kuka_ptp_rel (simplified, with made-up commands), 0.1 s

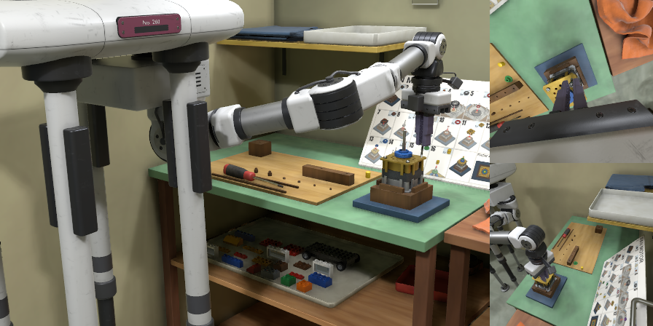R joints 78 103 -80 77 -79 102 -163, 697 -361 948, 0 0 -100, -27 -96 0, 8. Torso joints 521. Base. Camera -696 -983 1309, 73 62 -27, 64 -77 -2

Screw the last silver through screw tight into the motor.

PTP_REL {A1 0.14, A2 -0.24, A3 -0.08, A4 0.27, A5 -0.19, A6 -0.17, A7 -0.92}
GRIP(0.1)
